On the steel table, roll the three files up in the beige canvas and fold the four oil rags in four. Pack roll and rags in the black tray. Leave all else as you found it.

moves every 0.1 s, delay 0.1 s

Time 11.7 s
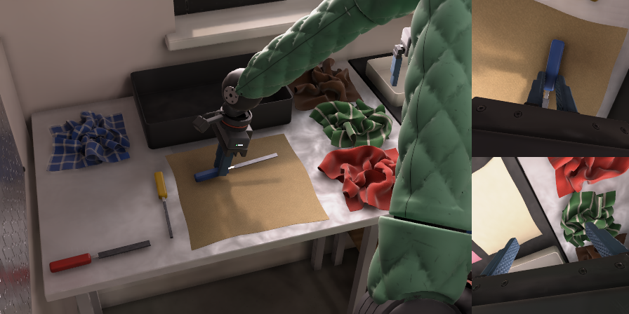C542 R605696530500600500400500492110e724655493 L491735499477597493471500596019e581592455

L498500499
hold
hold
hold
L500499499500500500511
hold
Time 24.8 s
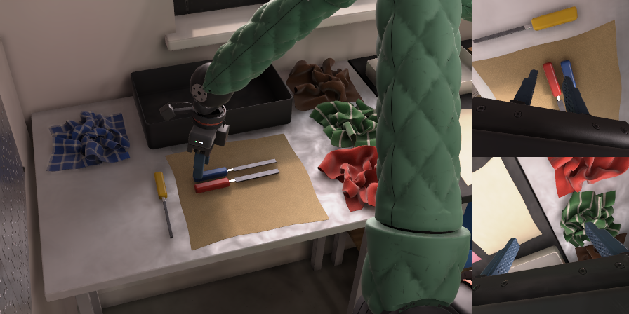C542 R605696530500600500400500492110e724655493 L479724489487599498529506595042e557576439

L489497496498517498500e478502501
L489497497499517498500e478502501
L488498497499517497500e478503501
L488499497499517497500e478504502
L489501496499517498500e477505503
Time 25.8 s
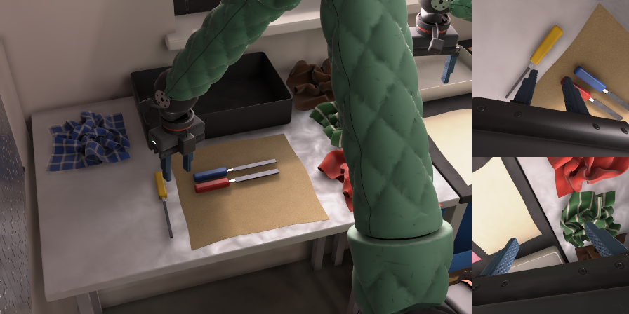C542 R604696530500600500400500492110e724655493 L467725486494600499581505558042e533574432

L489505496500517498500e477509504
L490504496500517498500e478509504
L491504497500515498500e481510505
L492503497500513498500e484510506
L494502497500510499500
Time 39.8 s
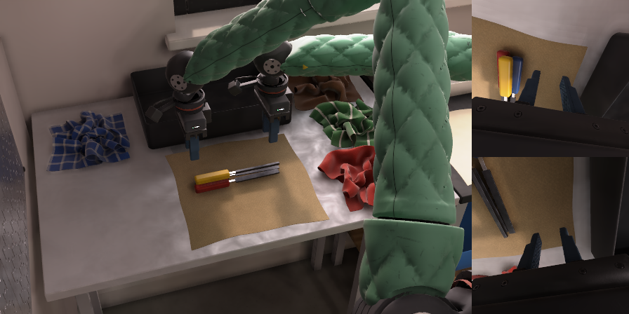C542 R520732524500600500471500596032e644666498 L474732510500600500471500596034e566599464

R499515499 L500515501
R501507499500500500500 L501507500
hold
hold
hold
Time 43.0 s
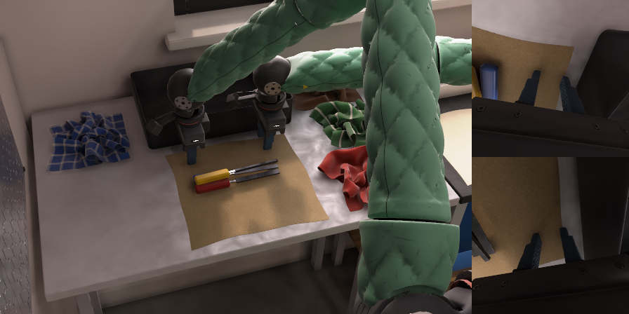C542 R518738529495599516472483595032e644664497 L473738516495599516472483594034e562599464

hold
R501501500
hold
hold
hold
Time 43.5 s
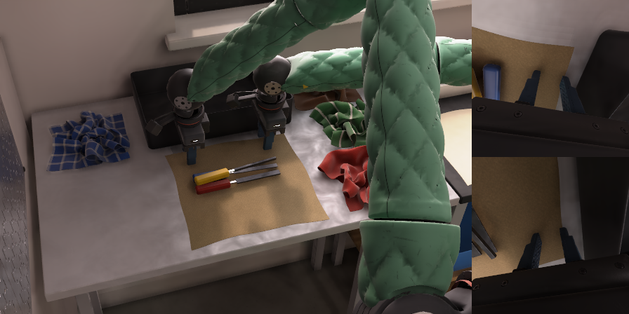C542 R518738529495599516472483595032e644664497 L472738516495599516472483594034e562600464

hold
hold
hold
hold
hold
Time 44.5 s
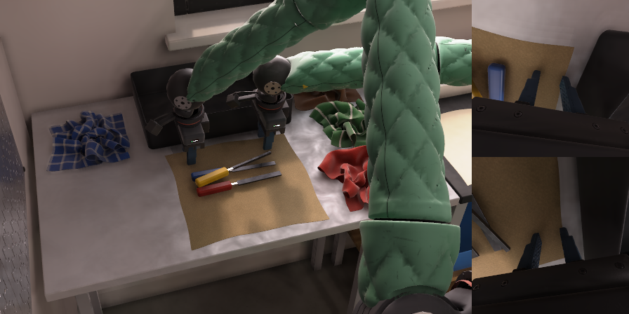C542 R518738529495599516472483595032e644664497 L472738516495599516472483594034e562600464

hold
hold
hold
hold
hold
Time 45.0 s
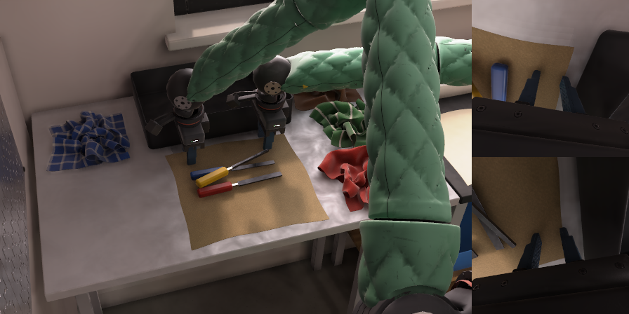C542 R518738529495599516472483595032e644664497 L472738516495599516472483594034e562600464

hold
hold
hold
hold
hold
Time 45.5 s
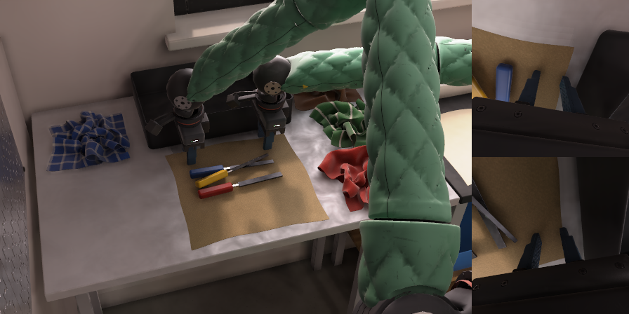C542 R518738529495599516472483595032e644664497 L472738516495599516472483594034e562600464

hold
hold
hold
hold
hold
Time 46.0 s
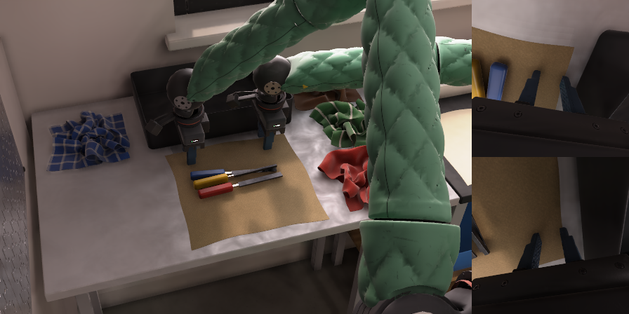C542 R518738529495599516472483595032e644664497 L472738516495599516472483594034e562600464

hold
hold
hold
hold
R501501499 L501501499
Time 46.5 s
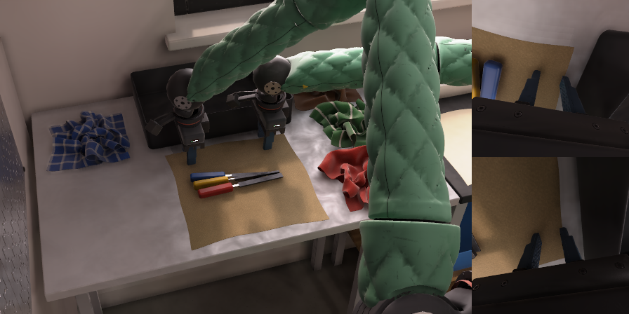C542 R518738529495599516472483595032e644664497 L472738516495599516472483594034e562600464

R502502496498500499500 L502502496498501500500
R503503493495499498500 L503502493495501499500
R503503492493499498500 L503502492493500498500
R503502492493500498500 L503502492493500498500
R503502492493500498500 L503501492493500498500
R503502492494500498500 L503501492493500498500
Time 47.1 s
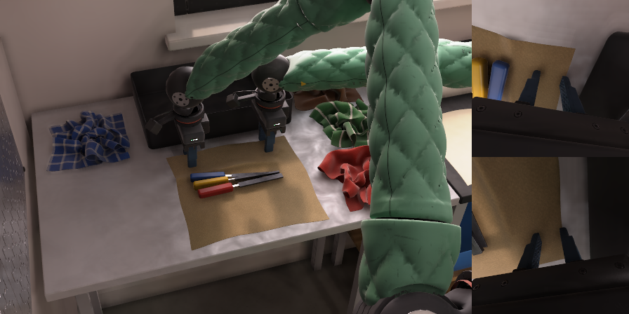C542 R519738526498600505471494596032e643667498 L473738513498600506472494596034e566604468

R503501494496500499500 L502500494
R502500497
L501499498500500500497
hold
hold
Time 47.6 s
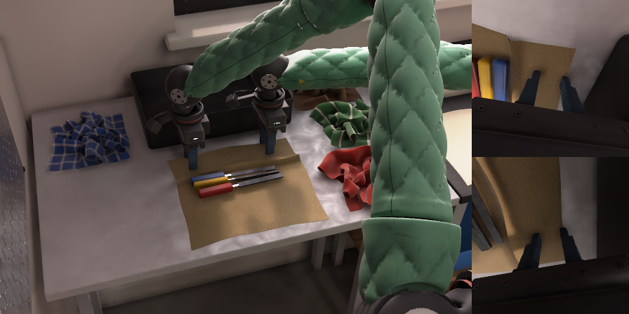C542 R519739525500600500471499596032e643668498 L474739511500600501472499596034e566606469

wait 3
R501500498 L501500499
R501501498
hold
R501502499 L500501500
hold
L501501499
hold
hold
R501502499500500500493 L501501499500500500493
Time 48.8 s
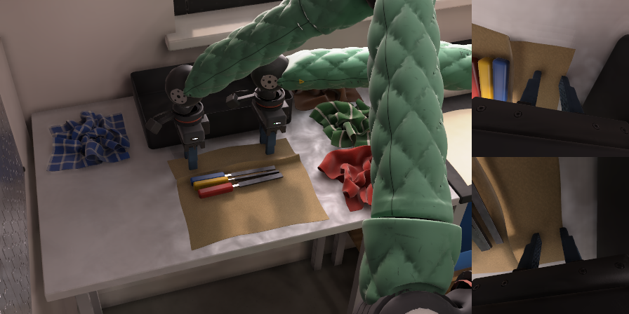C542 R519739525500600500471499596032e642668498 L474739511500600501472499596031e566606469

hold
R501501498500500500493
R501501498500500500493 L501501499500501501493
R501501498500500500493
R502502499500500500493 L501501499500500500493
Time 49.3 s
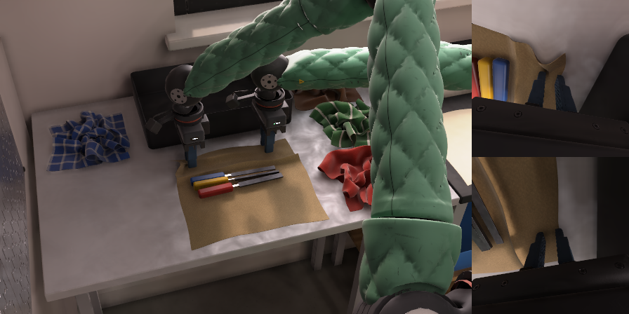C542 R519739525500600500472499596015e642668498 L474739511499600500472499596017e567606469

R501501499500500500494
R501501498500500500496 L501500499500500500496
R501501498500500500497
R501502498500500500497 L501501499500500500497
hold
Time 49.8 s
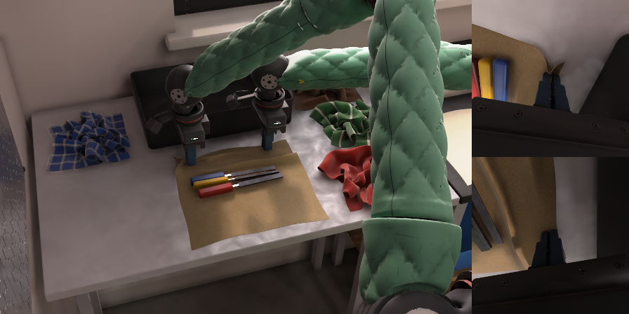C542 R519739525499600501472499596000e643668498 L474739511500600500472500596002e567606469

R501501498
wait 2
R501502499
L501500499
R502501498
hold
L501501499
R501502499
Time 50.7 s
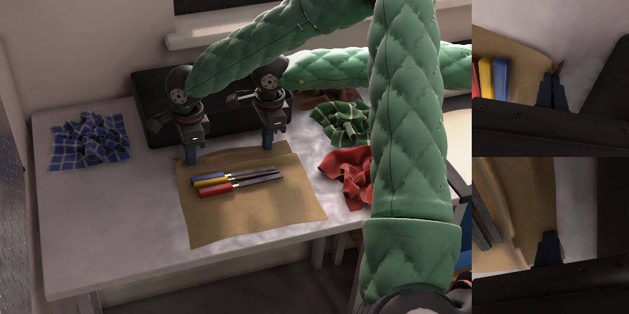C542 R519739525499600501472499596000e643668498 L474739511500600500472500596002e567606469

hold
R501501499
hold
hold
R501502498
hold
hold
R501501499
hold
hold
L501500499
hold
R501502498
L501501499
R501501499
hold
hold
R501502498
hold
hold
R501501499
hold
hold
R501502498
L501500499
hold
R501501499 L501501499
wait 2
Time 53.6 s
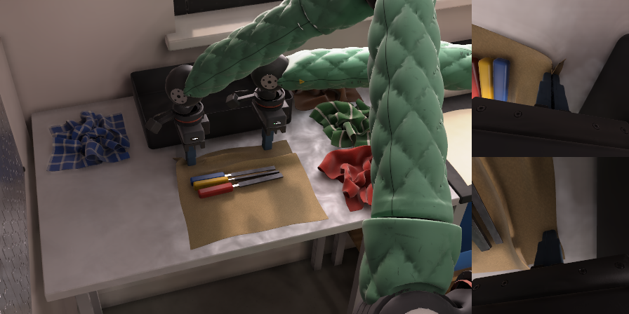C542 R519739525499600501472499596000e643668498 L474739511500600500472500596002e567606469

hold
R501502498
hold
hold
R501501499
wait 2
R501495498500500499500
R501489498
R501490498
R501494499499499500500 L501500499
hold
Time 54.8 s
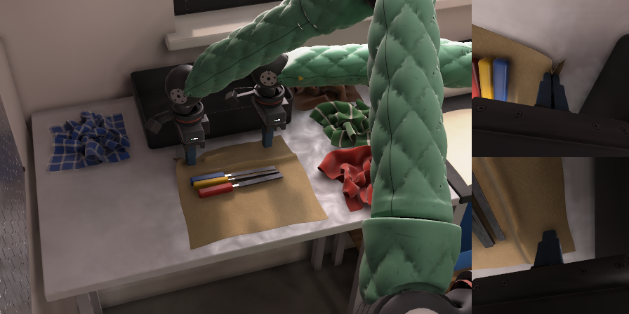C542 R519736524500600500472500596000e642667497 L474739511500600500472500596002e567606469

R501498499500500500500
R502498499501501500540
R502498497500500500540
R502497495500500500540
R503496493500500500525
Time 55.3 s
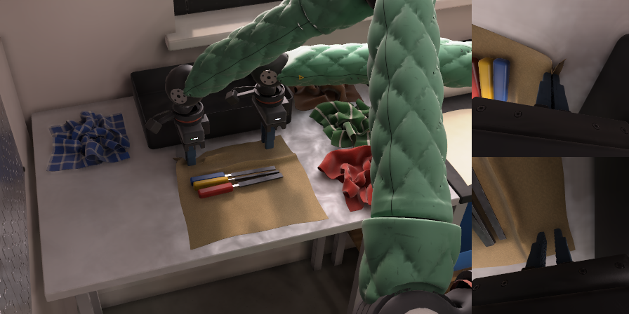C542 R520736524501600500471501596036e643667497 L474739511500600500472500596002e567606469

R505495491
R505496491
R504499492
R503503494
R503506496
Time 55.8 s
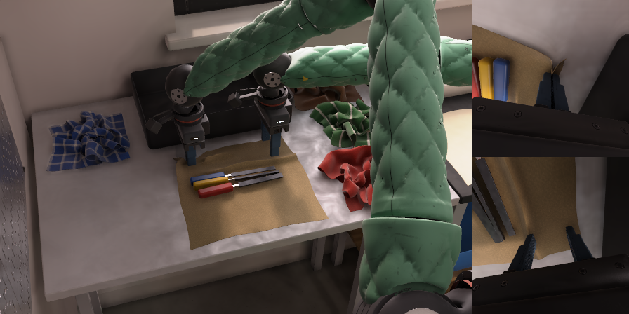C542 R521735520501600500471500596051e645666498 L474739511500600500472500596002e567606469

R502507498
R501506498
R501504498
R501502498
hold
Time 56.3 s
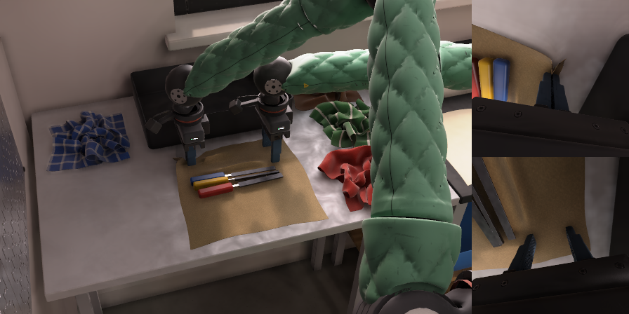C542 R521739519501600500471500596051e645667498 L474739511500600500472500596002e567606469

hold
hold
R501501499
hold
R501502499
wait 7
R501502499500500500493
hold
hold
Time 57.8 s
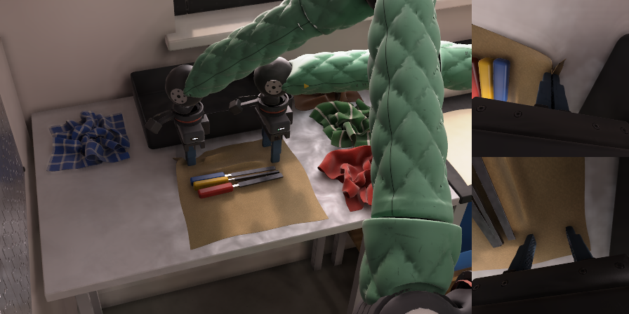C542 R521739519500600500471500596044e645668498 L474739511500600500472500596002e567606469

R501501499500500500493
hold
R502502499500500500493
hold
R502502499500500500493
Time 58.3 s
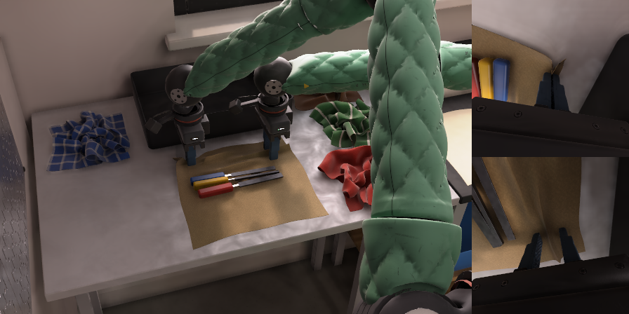C542 R521739519500600500471500596030e645668498 L474739511500600500472500596002e567606469

hold
R501502499500500500493
hold
R501501499500500500494
hold
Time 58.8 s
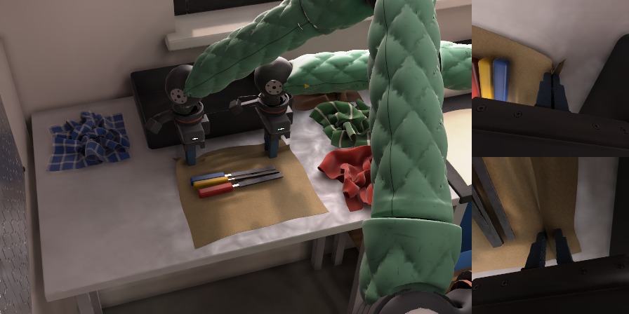C542 R521739519500600500471500596011e645668498 L474739511500600500472500596002e567606469

R501502499500500500496
hold
R502502499500500500497
hold
hold
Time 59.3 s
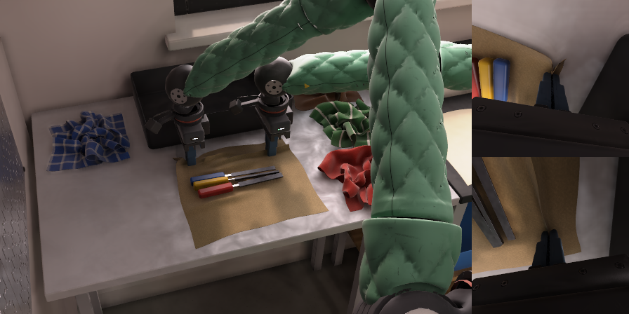C542 R521739519500600500471500596002e645668498 L474739511500600500472500596002e567606469

hold
hold
R502501498500500499540
R503501496499501499540
R503501495499501500538
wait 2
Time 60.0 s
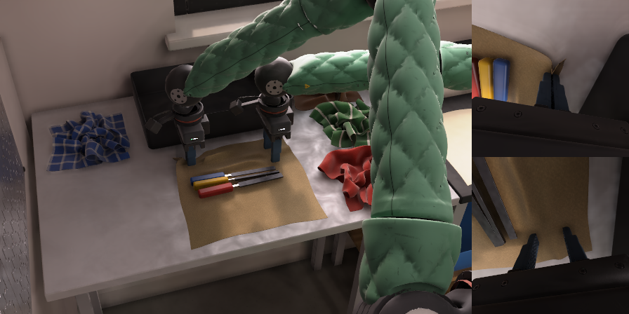C542 R522739518500600500472500596045e646668498 L474739511500600500472500596002e567606469

hold
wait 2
R501497500
R500494501
R499491505502499500500
R499491510504499501500
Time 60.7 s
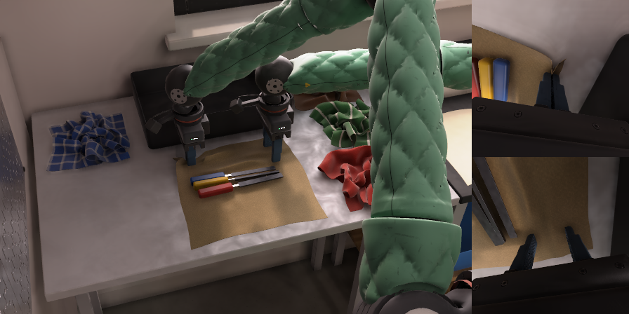C542 R522737520500600501471499596048e645667498 L474739511500600500472500596002e567606469

R499494512505500502500
R499498511504500502500
R499499509504500501500
R500499506
hold
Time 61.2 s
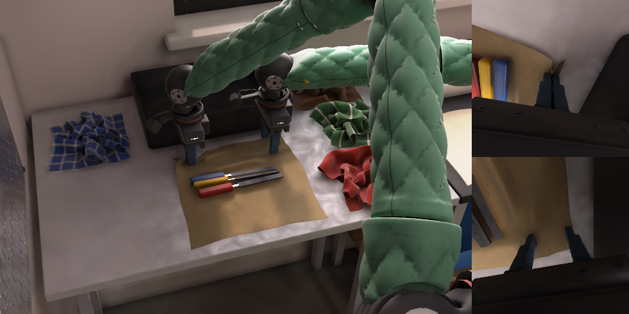C542 R521736525498600507471492596048e645665498 L474739511500600500472500596002e567606469

R501499500501500500500
hold
hold
R501501499498500500500
R501503499495500500500
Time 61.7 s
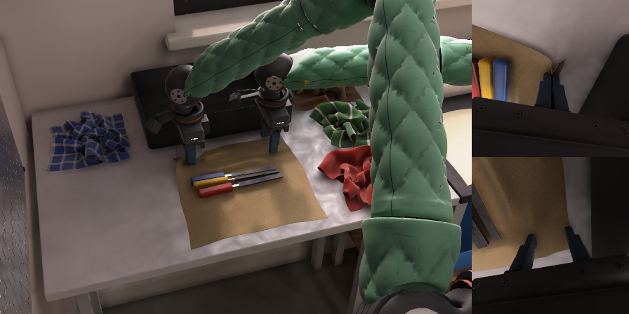C542 R521737525498600507471493596048e645666498 L474739511500600500472500596002e567606469

R500504500494500499500
R500503500495501499500
hold
R501499498499500500500
hold
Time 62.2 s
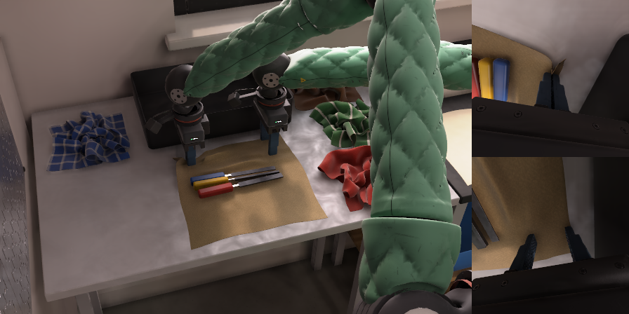C542 R520739526500600500472500596048e644669498 L474739511500600500472500596002e567606469

R501499499
hold
R501500499
R501501499
R501502499
R501503499
hold
R501502499
hold
hold
R501502499500500500493
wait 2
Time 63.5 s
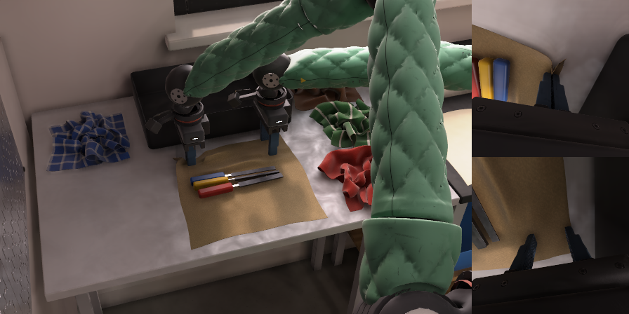C542 R520739526500600500472500596043e643669498 L474739511500600500472500596002e567606469

R501502499500500500493
hold
R501502499500500500493
hold
R501501498500500500493
